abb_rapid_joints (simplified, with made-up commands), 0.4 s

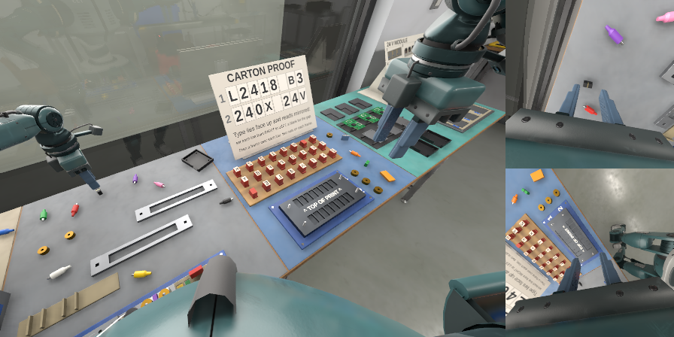R joints 109 68 -82 120 -70 109 -36, 351 -287 1093, 0 0 -100, -100 -2 0, 36. L joints 87 46 -102 55 96 -77 -44, 569 412 859, -1 1 -100, -80 -60 0, 37. Torso joints 376. Base. Head -8 45. Camera 110 -11 1306, 70 -10 -71, -14 -99 0
T_ROB_R: MoveAbsJ [109.3,68.0,-81.5,119.9,-70.1,108.8,-35.8], v10, fine, tool0;
T_ROB_R: g_MoveTo 36.3;
T_ROB_L: MoveAbsJ [86.5,45.9,-101.9,55.5,95.9,-77.4,-44.1], v10, fine, tool0;
T_ROB_L: g_MoveTo 36.8;
Set_torso [376.1];
Set_base [0.0,0.0,0.0];
Set_head [-8.1,45.0];

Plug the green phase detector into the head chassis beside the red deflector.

T_ROB_R: MoveAbsJ [109.3,68.1,-81.5,119.9,-70.1,108.8,-35.8], v10, fine, tool0;
T_ROB_L: MoveAbsJ [82.4,43.8,-100.9,51.0,96.2,-74.4,-46.5], v100, fine, tool0;
Set_base [-0.1,0.0,0.0];
